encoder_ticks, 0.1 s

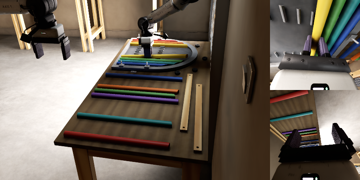R joints 65 7 -85 93 65 -92 84, 443 73 298, 0 0 -100, 0 -100 0, 94. L joints -33 52 -87 104 -45 -63 24, -178 282 43, 15 6 -99, 99 0 15, 21. Torso joints 619. Base. Camera 1254 589 669, -83 -23 -50, -24 97 -6
2787,2125,1076,3100,2790,997,3006,94,1673,2639,1062,3232,1540,1330,2318,21,619,0,0,2048

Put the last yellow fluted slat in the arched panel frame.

2787,2126,1076,3101,2790,997,3006,94,1675,2637,1061,3224,1532,1346,2327,0,619,0,0,2048
